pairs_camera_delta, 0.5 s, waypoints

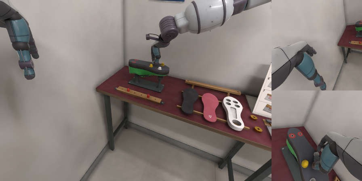R 123 -179 850, -1 82 57, -9 -57 82, 9, tips 25 37 133, 27 77 135, 8 56 80. L -299 -81 373, -4 82 58, 50 51 -69, 119, tips 21 13 152, 30 -130 154, 6 -130 154. Base. Camera 497, 4 -82 -58

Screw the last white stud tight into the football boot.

R: position x=-2 y=-3 z=+2 rotation rx=+1.1 ry=-34.8 rz=-23.2 grip=-2 thumb thumb_x=-1 thumb_y=+2 thumb_z=+0 index index_x=-1 index_y=+1 index_z=+0 middle middle_x=+0 middle_y=-2 middle_z=+12 | L: position x=+0 y=+0 z=+0 rotation rx=-0.1 ry=-0.1 rz=+0.1 | base forward=+0 left=+0 turn_left=+0.0
